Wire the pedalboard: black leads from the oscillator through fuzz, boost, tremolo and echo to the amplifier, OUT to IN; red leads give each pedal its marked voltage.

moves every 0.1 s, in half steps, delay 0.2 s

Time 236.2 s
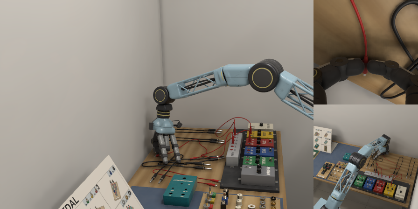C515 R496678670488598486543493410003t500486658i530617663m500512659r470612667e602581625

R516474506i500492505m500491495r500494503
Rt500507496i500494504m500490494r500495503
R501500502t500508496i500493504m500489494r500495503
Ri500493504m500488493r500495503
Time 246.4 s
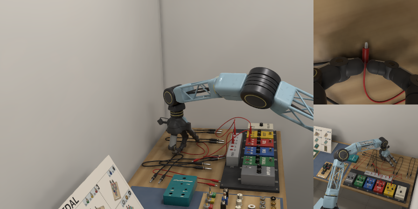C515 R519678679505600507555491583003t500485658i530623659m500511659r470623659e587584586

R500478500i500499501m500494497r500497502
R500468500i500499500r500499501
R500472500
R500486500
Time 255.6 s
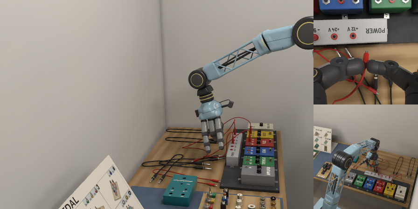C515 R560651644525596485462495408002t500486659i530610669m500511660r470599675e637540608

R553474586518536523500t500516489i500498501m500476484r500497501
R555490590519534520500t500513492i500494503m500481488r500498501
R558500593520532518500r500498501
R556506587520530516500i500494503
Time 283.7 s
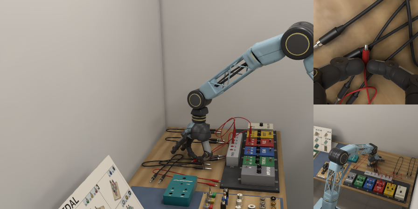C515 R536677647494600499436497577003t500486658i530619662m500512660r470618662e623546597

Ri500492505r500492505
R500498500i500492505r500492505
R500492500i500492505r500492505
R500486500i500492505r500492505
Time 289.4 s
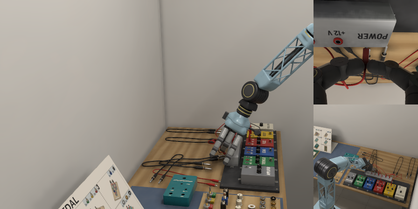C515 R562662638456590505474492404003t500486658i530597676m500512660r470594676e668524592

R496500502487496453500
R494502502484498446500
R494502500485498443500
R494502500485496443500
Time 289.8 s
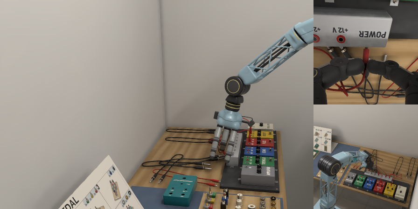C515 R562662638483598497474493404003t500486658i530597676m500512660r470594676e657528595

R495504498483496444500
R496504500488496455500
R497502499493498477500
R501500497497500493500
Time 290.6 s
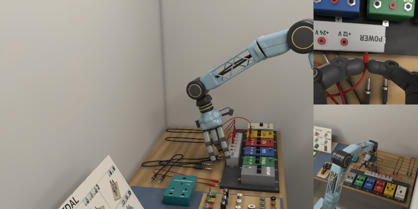C515 R562661639534593484473493404003t500486658i530597676m500512660r470594676e630543605

R497496499501498502500t500506496i500501499m500491495r500504499
R490482502502496504500t500511494i500503498m500484491r500506498
R484462504504494509500t500514491i500502499m500478486r500504499
R487434505505490517500i500499500r500499500
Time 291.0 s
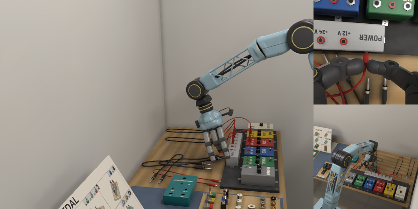C515 R562661638534593484474493404003t500486658i530597676m500512660r470595676e631543605

R498410505507484523500t500515490i500497501r500497501
R513402505508482525500r500497501
R532416504507482527500i500498501r500498501
R562446504506484526500
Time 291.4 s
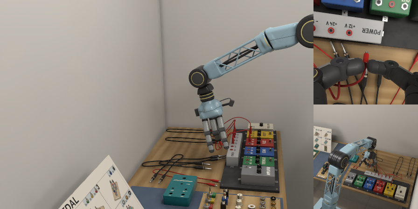C515 R560648640524597490482495402002t500486659i530597675m500511660r470597675e639537601

R584474504506484524500
R593492505504484524500
R597500505504484524500
R590522504502486521500
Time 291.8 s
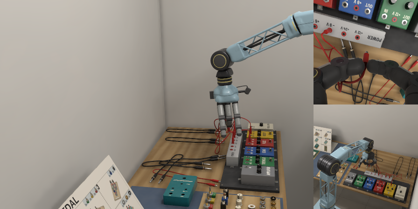C515 R571636641505600497496497400002t500486659i530595676m500512660r470595676e662526592

R574546502502488516500
R542566502501492508500
R515570500
R498562501
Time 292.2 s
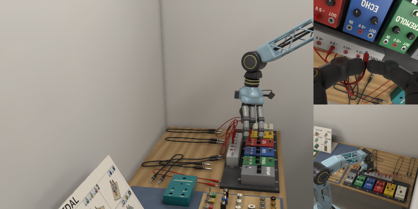C515 R590641641489599499507500400002t500486659i530595676m500512660r470595676e681521582

R500544500500500500500
R502522499
hold
hold
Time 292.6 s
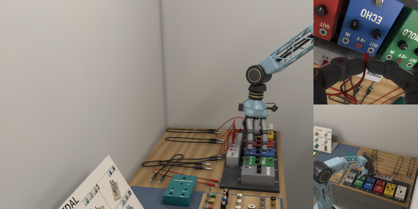C515 R592654641488599499509500400002t500486659i530595676m500512660r470595676e677522585

hold
hold
R500500504501500502500
R501502508503500503500
R505502511503500503500
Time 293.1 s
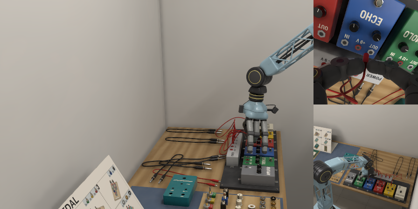C515 R592655641488599499509500400002t500486659i530595676m500512660r470595676e677522585

R505500511503500503500
R503502512503500503500
R504502509503500503500
R504504509503500503500
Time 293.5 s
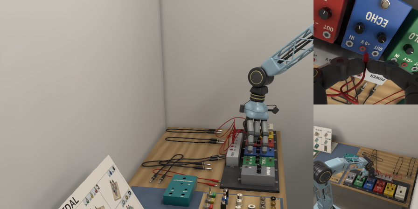C515 R592655644485599501509503400002t500486659i530595676m500512660r470595676e678522585

R502506506
R499510503
R497510499
R496510500
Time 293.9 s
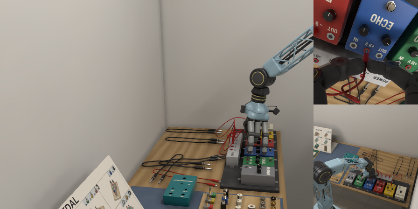C515 R593656645484599503509504400002t500486659i530595676m500512660r470595676e678522585

R496510500
R498508501
R502508499501500497500
R502512499500500496500
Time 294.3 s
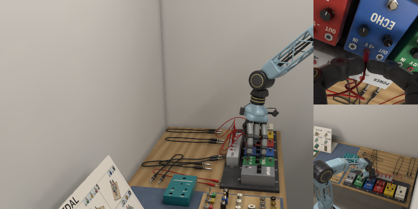C515 R592658645484599503509504400002t500486659i530595676m500512660r470595676e677522586

R500514500500500496500
R500498500500500500500
hold
hold
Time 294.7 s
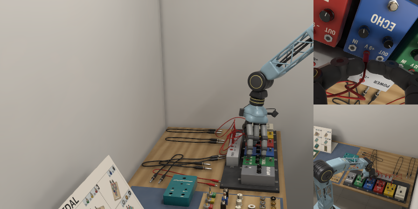C515 R592659645486599504509505401002t500486658i530595676m500512660r470595676e675522587

hold
hold
hold
R500500500501502497500t500517488m500473481
R500504500500502494500t500518488
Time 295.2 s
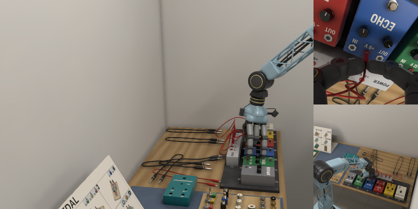C515 R592659645485599504509505401002t500486659i530595676m500512660r470595676e676522587

R500508500499500492500
R500510500497500488500
R502510499496500486500m500472481
hold
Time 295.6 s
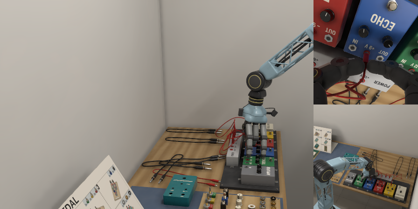C515 R592659645489599504508505400002t500486659i530595676m500512660r470595676e674522587

hold
Rt500520486m500471479
R500508500t500523483m500467474
R498510501m500466473
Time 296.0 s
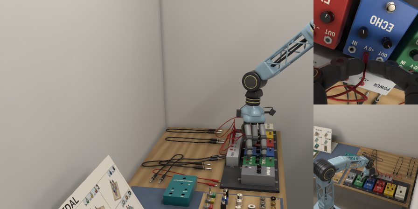C515 R592660645494600502509503400002t500486659i530595676m500511660r470595676e672523589

hold
R500512500
hold
hold
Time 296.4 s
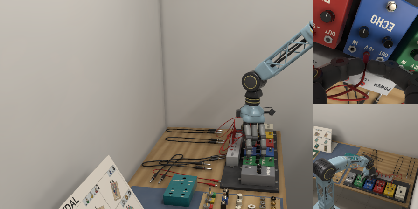C515 R592660646494600502509503400002t500486659i530595676m500511660r470595676e671523589

hold
R500514500
R498514501
R498518501
R500520500
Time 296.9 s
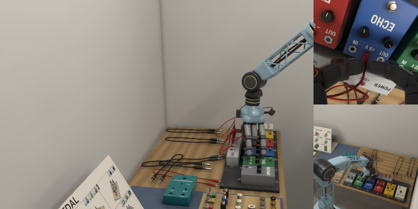C515 R592660646494600502509503400002t500486659i530595676m500512660r470595676e671523589

hold
R499520498
hold
hold
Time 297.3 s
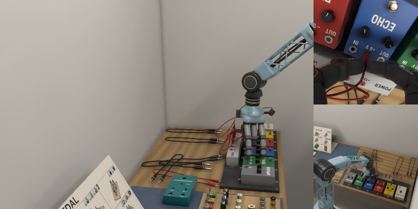C515 R592660646494600503509503400002t500486659i530595676m500512659r470595676e671523590

R501518497
R505516496
R507516495
R505522496
R503522497
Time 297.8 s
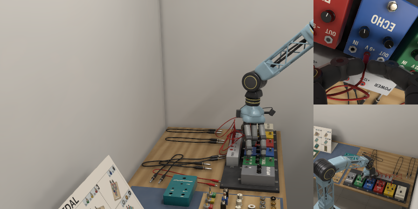C515 R592660646494600503509503400002t500486659i530595676m500511660r470595676e672523589

R503522497
hold
R501522497
hold
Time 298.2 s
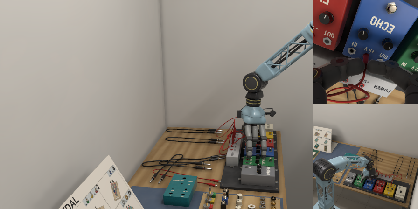C515 R592661645494600503509503400003t500486658i530595676m500512660r470595676e671523589

hold
R500512500t500522484i500501499m500467475r500501500
R498504501t500514491i500511494m500478486r500511494
R498502501t500502497i500520488m500495496r500517491
R498500501t500495499i500526483m500505500r500522487
R498488501m500506500r500519487
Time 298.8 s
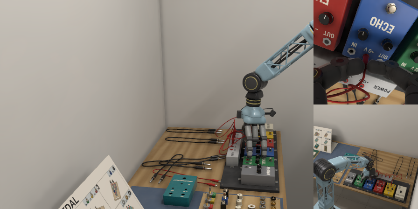C515 R592661645494600502509503400002t500486659i530597675m500511660r470597675e671523589

R500470500t500494500i500512491m500507501r500513490
R500450500t500497500m500503500r500508493
R497438497t500499500
R480440482497504499500m500499500
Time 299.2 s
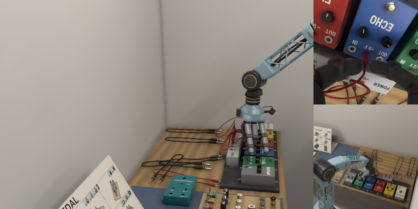C515 R592658646495600502509503400011t500482658i530622659m500516660r470621660e673523588

R461448462493508499500r500502498
R441476447490512498500
R432500435490514496500
R429512432488514496500
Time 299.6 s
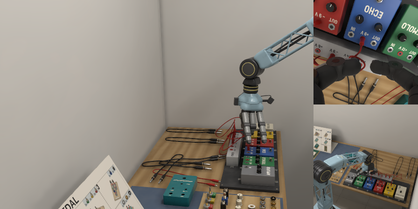C515 R588645642495600500506500400013t500481658i530625657m500517660r470623659e676522585

R429512432488512498500
R431510433488514498500
R429510434488514498500
R429510434489512500500
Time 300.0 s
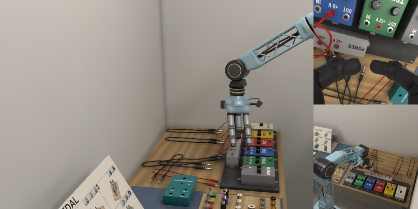C515 R573646627497600493495493400013t500481658i530625657m500517660r470623659e667524588

R430512431487514501500
R431516433487514501500
R435526438489512500500t500502500m500498500r500502498
R450552453492508501500t500501500m500499500
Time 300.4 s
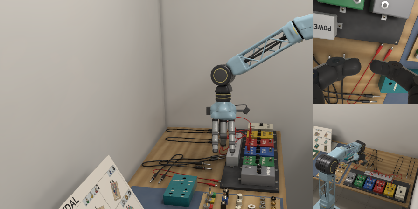C515 R557648612498599485484485402013t500481658i530625657m500517660r470623659e656527590

R470576469494506502500t500502499i500496503m500496498r500499500
R486584486t500502500i500501500m500498500r500502498
R498578496t500501499i500500501m500498499
R503562501t500500501i500502498m500500501
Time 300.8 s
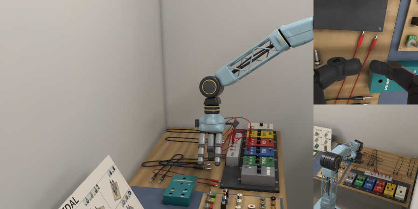C515 R546658601497598480477479405010t500482658i530624658m500515660r470621660e645532592

R503544501t500501500m500499500
R500522500t500502499i500497502m500496498r500501499
Rt500501500i500503497m500499500r500504496
Rm500501501r500505496
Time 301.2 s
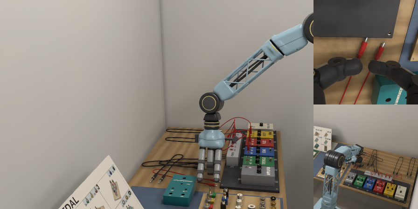C515 R546672601496598479477479405008t500483658i530622660m500514660r470621660e639536595

Ri500508492r500505496
Ri500505496m500502501r500505496
R503504501i500505496r500501499
R505508502i500505496
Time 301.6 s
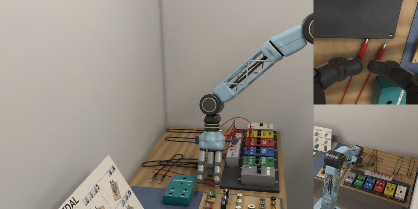C515 R546673601496598479477479405006t500484657i530620661m500513660r470624658e639536595

R507510501501500502500i500502498
R507510501
R503510501
R500512500
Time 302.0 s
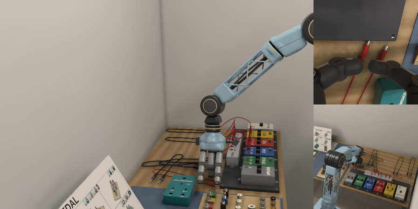C515 R547674601496598479477479405007t500484658i530624657m500514660r470625657e639536596

R500512500
R500510500
R501510502
R500510500
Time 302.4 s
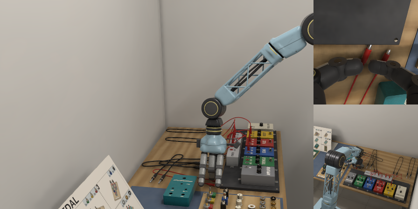C515 R547677601495598480477479405007t500484658i530625657m500514660r470625657e638536596

R500512500
R500500500
hold
hold
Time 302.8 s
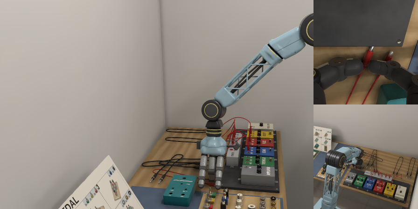C515 R547678601495598480477479405006t500484657i530625657m500514660r470625657e637537597

Rt500500501
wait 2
R498498501
R496498500
hold
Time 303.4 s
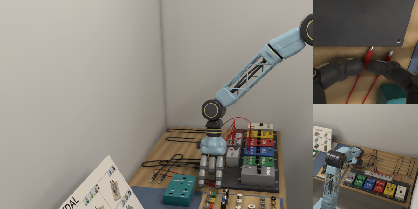C515 R547678601495598480477479405007t500484658i530625657m500514660r470625657e637537597

hold
Rt500502500m500498500
Rt500505500m500495500
hold
Rt500501499m500498499
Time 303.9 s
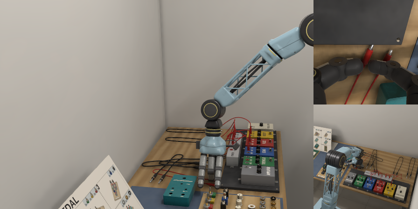C515 R547678601495598480477479405006t500484658i530625657m500514660r470625657e637537597

Rt500502498i500496503m500495496r500497502
Rt500502497i500493506m500493495r500493506
Ri500493506m500494496r500493506
Rt500504497i500492506m500493496r500492506
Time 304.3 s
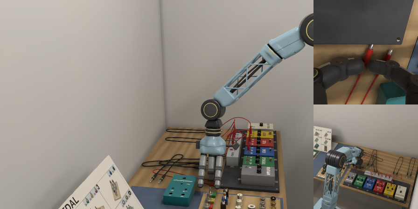C515 R547678601495598480477479405004t500485659i530624658m500513661r470624658e637537597

Ri500492506r500492506
Rt500504498i500492506r500492506
R501498502i500492505r500492505
R501492502i500492505r500492505
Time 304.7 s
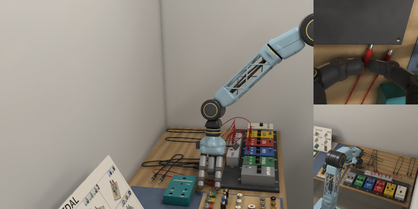C515 R547678601495598480477479405004t500485658i530614665m500513660r470614665e637537597

R502484499i500492505r500492505
R502474499t500504498i500492505r500492505
R500468500t500503498i500494503m500496498r500495503
R500476500t500502499i500500499m500498499r500501499
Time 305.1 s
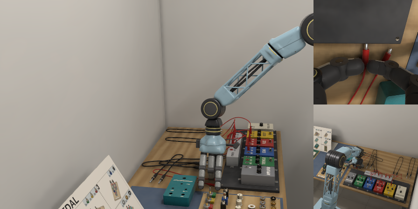C515 R547676601495598480477479405003t500485658i530605671m500511660r470605671e638536596

Ri500505497r500505497
Ri500508496r500507496
Ri500507496r500506496
R501496502
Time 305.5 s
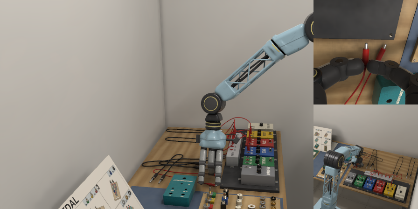C515 R547672601495598480477479405003t500485658i530602673m500512660r470603673e640535595

R502478504
R503456507i500502499r500502498
R504430514
R505416522501502502500
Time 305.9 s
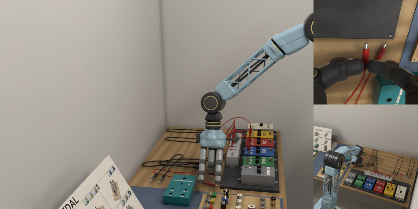C515 R547670602495598480477479405003t500485658i530608669m500512660r470608669e641534595

R509426542506504510500
R515448563512506519500
R517472582516508528500
R518490590518508534500
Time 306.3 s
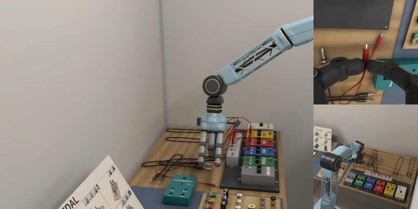C515 R548654607491598482476480405003t500485658i530610668m500512660r470610668e651530592

R519500592521508535500
R520508589522508532500
R524532572518506527500t500503498i500499500m500496498r500498502
R527556554514504522500i500498501r500496503
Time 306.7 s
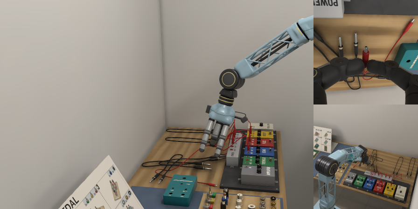C515 R551651626468595495475487404003t500485658i530610668m500512660r470610668e663525590

R522564528510502513500t500504498i500496503m500495498r500495504
R519556505i500492504r500492505
R519534494i500493504r500492504
R521510493t500503499i500497502m500496498r500496502
